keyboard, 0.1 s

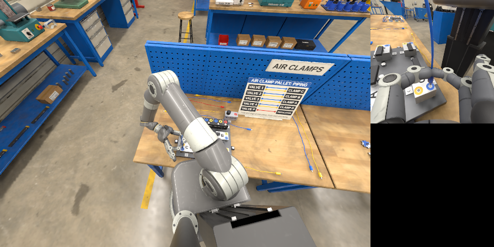R -18 771 305, 82 24 -52, -53 -2 -85, 0, tips 0 -12 158, 30 103 174, 0 6 161, -30 92 177. Base. Camera 894, 0 85 52, 100 0 0

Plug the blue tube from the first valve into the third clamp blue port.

> f3
